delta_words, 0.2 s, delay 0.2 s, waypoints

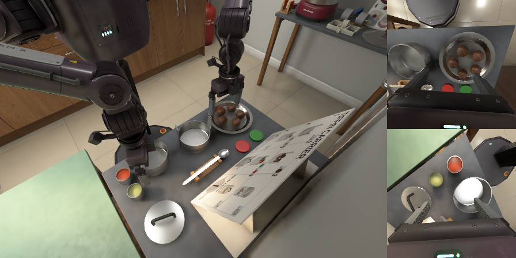R -157 500 268, 0 100 0, -20 0 98, 110. L 106 510 512, -1 99 -12, 84 7 54, 110. Camera 612, -2 78 62, 100 3 0

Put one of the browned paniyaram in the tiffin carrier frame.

R down 2 tipaway 0 close 64 L right 2 down 34 away 2 tipaway 0 close 48
